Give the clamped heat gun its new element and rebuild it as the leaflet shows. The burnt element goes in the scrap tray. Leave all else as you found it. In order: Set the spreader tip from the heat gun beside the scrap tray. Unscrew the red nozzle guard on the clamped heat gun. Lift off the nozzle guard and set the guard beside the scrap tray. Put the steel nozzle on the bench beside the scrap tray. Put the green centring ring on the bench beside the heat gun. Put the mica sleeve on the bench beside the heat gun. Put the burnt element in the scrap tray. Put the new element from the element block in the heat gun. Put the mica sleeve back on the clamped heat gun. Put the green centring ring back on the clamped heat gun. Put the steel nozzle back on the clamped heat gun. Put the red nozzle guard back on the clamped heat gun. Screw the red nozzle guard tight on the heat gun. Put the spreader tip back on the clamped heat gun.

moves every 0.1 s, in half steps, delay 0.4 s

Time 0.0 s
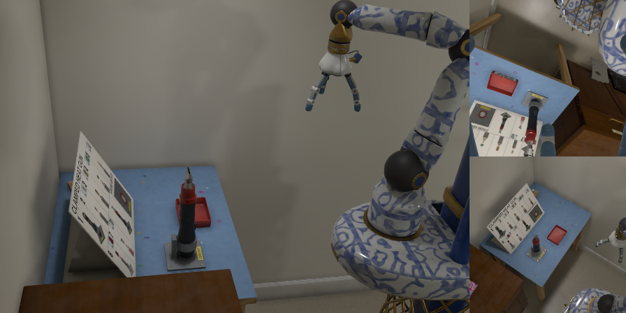C529 R579648602500600499514499401142t500418647i571541647m429541647e652591567

hold
R495492492t500506500i495497500m505497500
R485482481500502500500t500512500i490494500m510494500
R471480456500504500500t500511500i490494500m510494500
R455484428500506500500t500509499i491495499m509495499
R451490410500508500500t500506500i491495500m509495500
R453496400500510500500t500505500i490495500m510495500
R462500397498512502500t500506500i490494500m510494500
R466502393498512502500t500507500i490494500m510494500
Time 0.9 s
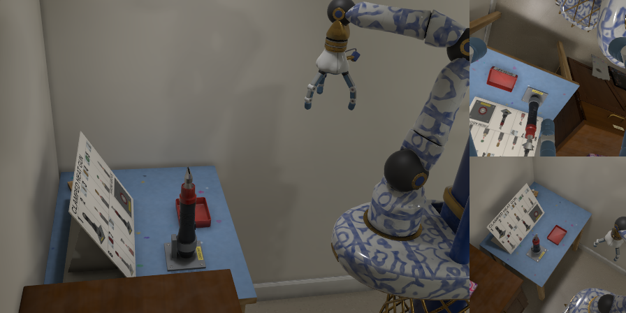C529 R575644596500600500512500401124t500430647i561535647m439535647e650591565

R472504392498514500500t500508500i490494500m510494500
R476506388498514500500t500508500i490494500m510494500
R482508386498514502500t500508500i490494500m510494500
R486508387498514502500t500508500i491495500m509495500
R490508387496514502500t500509500i495498500m504497500
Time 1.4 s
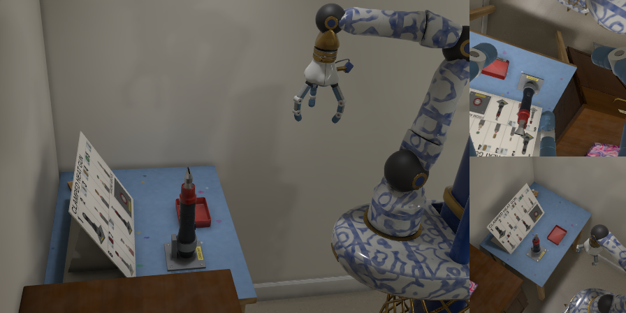C529 R564644569500600501502501400096t500440647i547527647m453527647e645588561

R492508387496514500500t500510500i496498500m504498500
R496506387498516500500i499499500m501499500
R498506388498514502500t500507499i488492497m513493497
R502508386498514502500t500502500i499499500m501499500
R504508386496514500500t500504499i496498499m504498499
